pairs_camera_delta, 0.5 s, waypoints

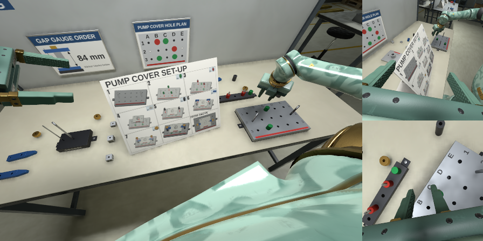R 399 -115 650, 17 33 93, 84 44 -31, 34. L -261 -93 306, 78 -9 62, 45 77 -45, 110. Base. Camera 1390, 0 -60 -80

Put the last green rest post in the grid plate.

R: position x=-23 y=-56 z=+36 rotation rx=+0.4 ry=+0.5 rz=+0.1 | L: position x=-1 y=+0 z=+0 | base forward=+0 left=+0 turn_left=+0.0
